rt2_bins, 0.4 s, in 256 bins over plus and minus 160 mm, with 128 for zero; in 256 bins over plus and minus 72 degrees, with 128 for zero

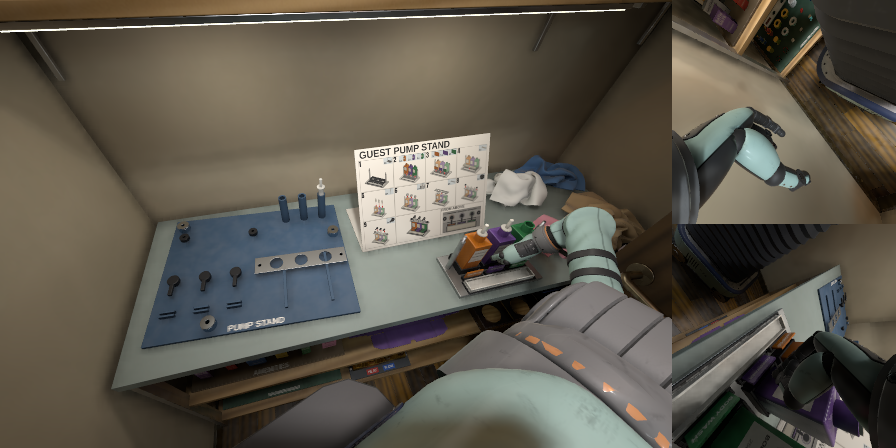R 194 -646 890, 34 -29 -90, 30 94 -19, 0, tips 18 37 68, 15 39 104, 5 37 62. L 23 325 612, -48 23 -85, -86 5 50, 39, tips 13 -4 104, 12 -75 105, 6 -36 62. Base. Head -31 46. Camera 74 -44 1482, 57 -36 -74, -52 -85 2

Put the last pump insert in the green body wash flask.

0 131 127 118 128 128 128 255 128 128 128 128 128 128 128 128 128 128 128 128 128 128 128 131 128 128 128 128 128 128 128 128 128 128 128 128 128 128
